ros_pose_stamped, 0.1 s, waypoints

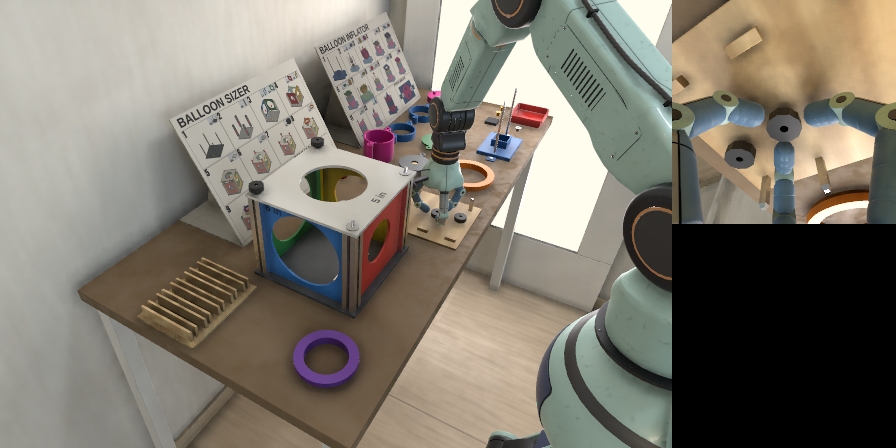R 378 -355 13, 0 0 -100, 51 -86 0, 35, tips 0 -26 132, 22 13 133, -22 13 133. Base. Camera 101 562 690, 41 -68 -60, -86 -51 0
pose: {position: {x: 0.3778, y: -0.3550, z: 0.0132}, orientation: {x: 0.965, y: 0.264, z: -0.001, w: 0.002}}
gripper: {position: 0.0350}
thumb: {thumb_x: 0.0000, thumb_y: -0.0256, thumb_z: 0.1321}
index: {index_x: 0.0220, index_y: 0.0128, index_z: 0.1328}
middle: {middle_x: -0.0219, middle_y: 0.0129, middle_z: 0.1330}
base: {forward: 0.0000, left: 0.0000, turn_left: 0.000}

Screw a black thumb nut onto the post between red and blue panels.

pose: {position: {x: 0.3780, y: -0.3552, z: 0.0079}, orientation: {x: 0.965, y: 0.264, z: -0.001, w: 0.003}}
gripper: {position: 0.0348}
thumb: {thumb_x: 0.0000, thumb_y: -0.0255, thumb_z: 0.1321}
index: {index_x: 0.0218, index_y: 0.0130, index_z: 0.1329}
middle: {middle_x: -0.0218, middle_y: 0.0128, middle_z: 0.1330}
base: {forward: -0.0001, left: 0.0000, turn_left: 0.000}
